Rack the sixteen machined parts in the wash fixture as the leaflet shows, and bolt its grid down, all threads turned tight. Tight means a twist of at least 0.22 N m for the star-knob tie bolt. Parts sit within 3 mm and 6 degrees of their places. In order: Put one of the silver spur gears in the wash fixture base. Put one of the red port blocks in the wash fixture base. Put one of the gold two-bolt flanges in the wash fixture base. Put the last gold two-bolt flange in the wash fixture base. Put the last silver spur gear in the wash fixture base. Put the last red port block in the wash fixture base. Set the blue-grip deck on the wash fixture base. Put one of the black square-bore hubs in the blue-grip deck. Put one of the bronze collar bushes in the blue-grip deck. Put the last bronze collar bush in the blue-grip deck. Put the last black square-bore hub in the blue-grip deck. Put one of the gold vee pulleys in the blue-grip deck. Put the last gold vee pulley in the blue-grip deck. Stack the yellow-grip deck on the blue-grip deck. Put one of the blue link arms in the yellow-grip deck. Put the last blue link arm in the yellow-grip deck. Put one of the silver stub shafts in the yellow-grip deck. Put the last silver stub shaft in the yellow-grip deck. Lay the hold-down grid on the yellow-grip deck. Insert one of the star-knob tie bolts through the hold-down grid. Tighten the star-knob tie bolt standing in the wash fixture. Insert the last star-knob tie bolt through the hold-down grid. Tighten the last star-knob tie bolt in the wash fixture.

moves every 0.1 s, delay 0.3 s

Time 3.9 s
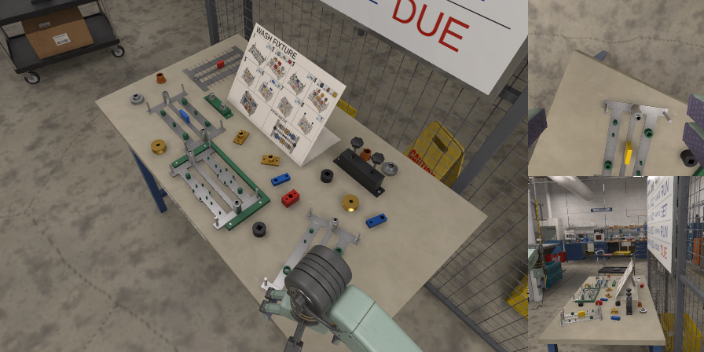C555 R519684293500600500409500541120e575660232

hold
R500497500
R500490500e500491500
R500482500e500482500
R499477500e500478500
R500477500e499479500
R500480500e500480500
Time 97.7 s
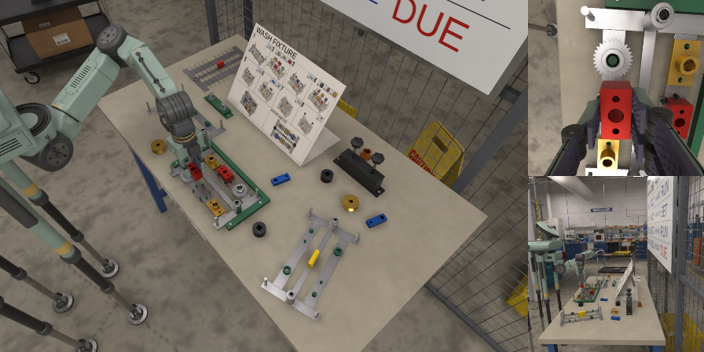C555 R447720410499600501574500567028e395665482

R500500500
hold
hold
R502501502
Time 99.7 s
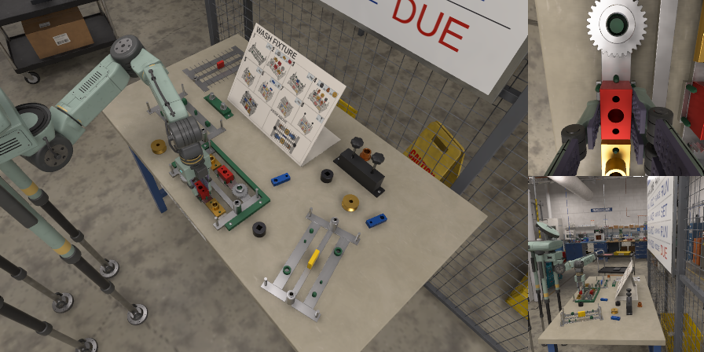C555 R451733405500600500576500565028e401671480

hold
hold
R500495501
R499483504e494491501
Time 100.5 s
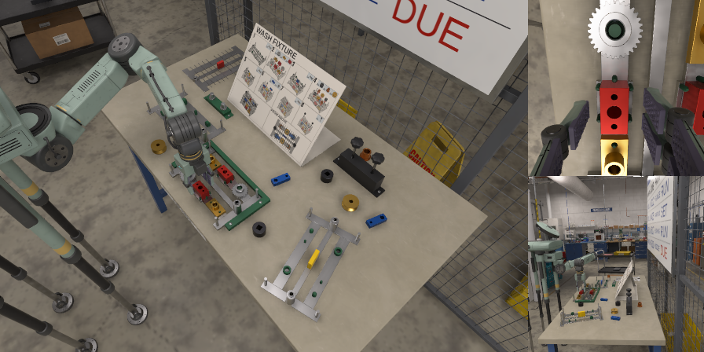C555 R450728407501600500576499565052e400669481

R483494557e453507525
R483495558e452508522
R482495560e452509518
R483495558e455509514
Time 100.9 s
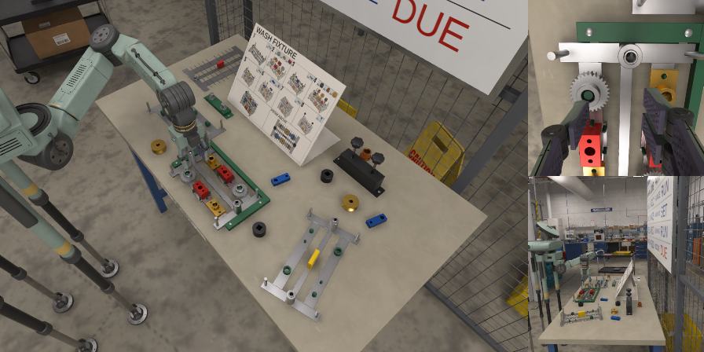C555 R444722428500600500576500565052e383668491

R483495559e457509511
R483495559e459508508
R484496557e464505504
R484497556e464493499
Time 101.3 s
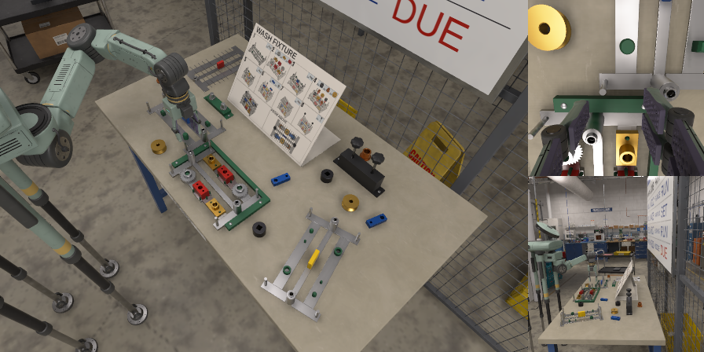C555 R436720454500600499576500565052e362673499

R486501548e470490497
R490507533
R495511518
R499507507
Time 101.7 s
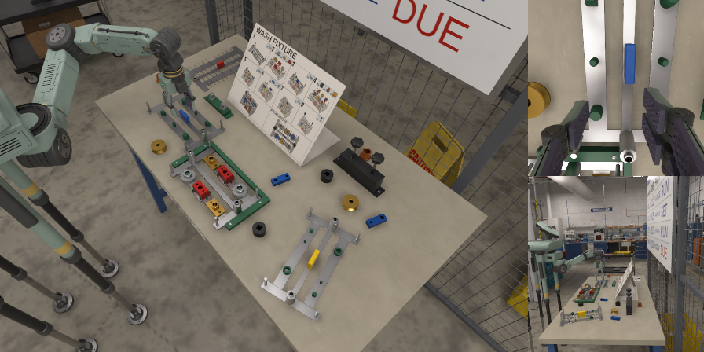C555 R429719479500600499576500565052e345674501

R500502501
hold
hold
R500515499500499500480
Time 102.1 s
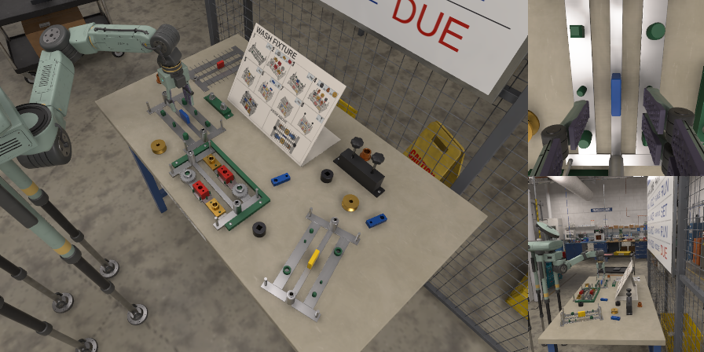C555 R427722486500600500576500565052e339675501

R500529499
R501533500e498514503
R500528500e498511502
R500515500e499506501
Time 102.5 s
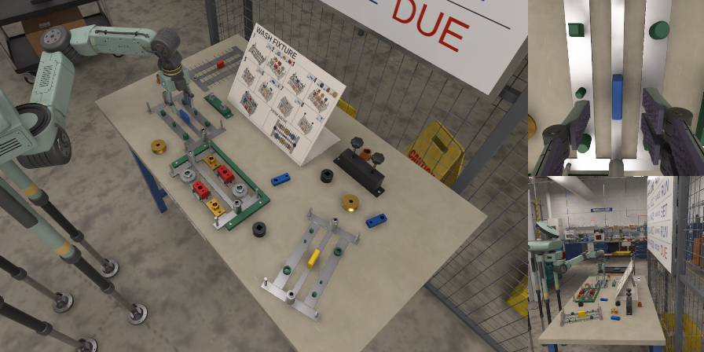C555 R427726485500600500576500565047e339676502

R500505500
hold
hold
R500499500500500500468
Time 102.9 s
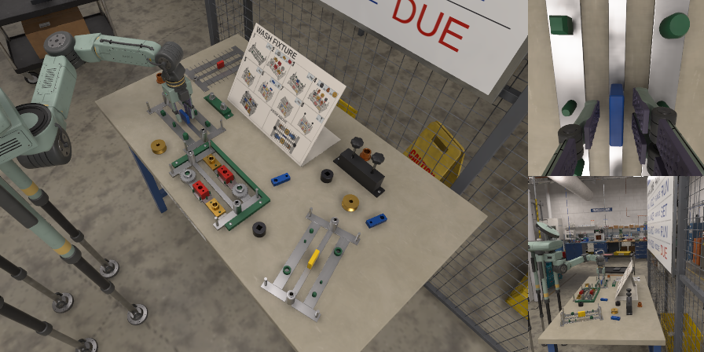C555 R427736486500600500576500565032e339681502

hold
hold
hold
hold
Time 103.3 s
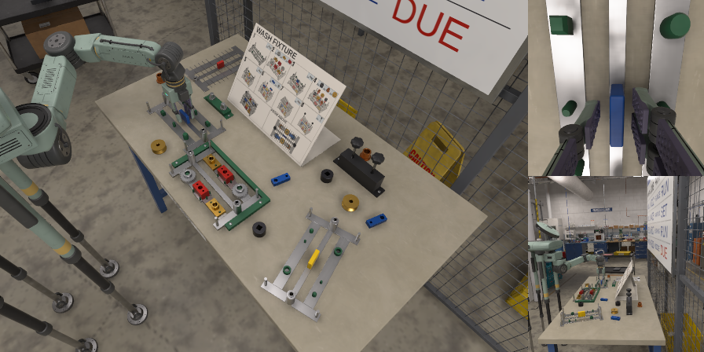C555 R427736486500600500576500565028e339681502

hold
hold
hold
R500498499
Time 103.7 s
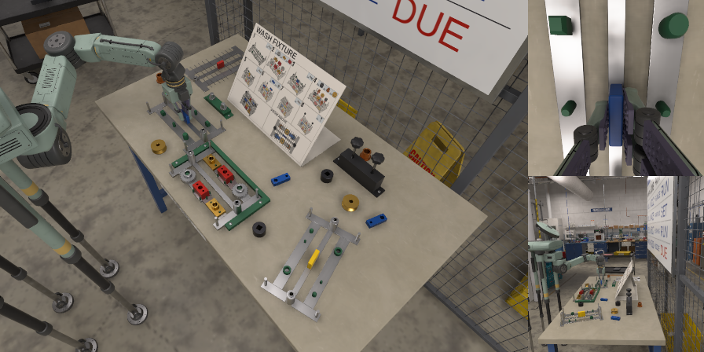C555 R427736486500600500576500565012e339681502

R500485499
R501469497
R505457490e508478496
R509453480e514474495
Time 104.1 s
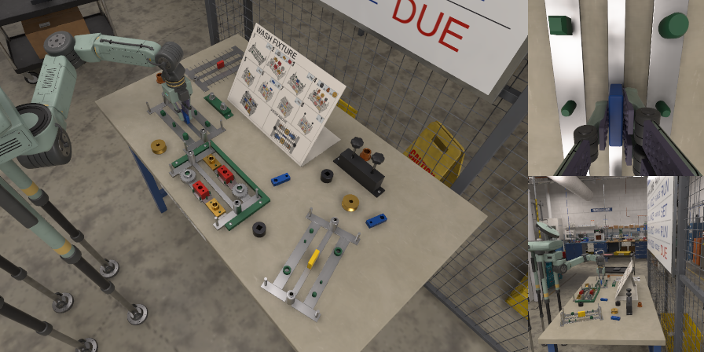C555 R427736485500600500576500565012e339681502

R514463469e522477495
R518477460e528482495
R520489455e532488495
R521494452e535489493
